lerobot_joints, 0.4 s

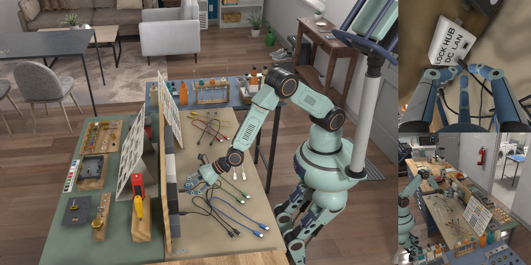R joints -20 39 105 38 -27 155, 647 179 943, 80 2 -60, -60 -1 -80, 15, tips 0 -13 145, 15 8 146, -14 7 146. Torso joints 293. Base. Camera 706 1237 1965, -9 -82 -57, -99 12 -2
{"j1.pos": -20.4, "j2.pos": 39.1, "j3.pos": 104.8, "j4.pos": 38.3, "j5.pos": -27.2, "j6.pos": 155.2, "grip.pos": 10, "thumb_x.pos": 0.0, "thumb_y.pos": -13.3, "thumb_z.pos": 145.2, "index_x.pos": 14.8, "index_y.pos": 7.9, "index_z.pos": 146.5, "middle_x.pos": -14.3, "middle_y.pos": 6.9, "middle_z.pos": 146.0, "t1.pos": 293.3, "forward.pos": 0.0, "left.pos": 0.0, "turn_left.pos": 0.0}

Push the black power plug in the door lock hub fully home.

{"j1.pos": -20.3, "j2.pos": 39.2, "j3.pos": 104.2, "j4.pos": 38.7, "j5.pos": -26.8, "j6.pos": 154.6, "grip.pos": 5, "thumb_x.pos": 0.0, "thumb_y.pos": -10.3, "thumb_z.pos": 146.3, "index_x.pos": 9.8, "index_y.pos": 5.5, "index_z.pos": 146.6, "middle_x.pos": -10.3, "middle_y.pos": 5.9, "middle_z.pos": 146.0, "t1.pos": 293.2, "forward.pos": -0.2, "left.pos": 0.0, "turn_left.pos": 0.0}
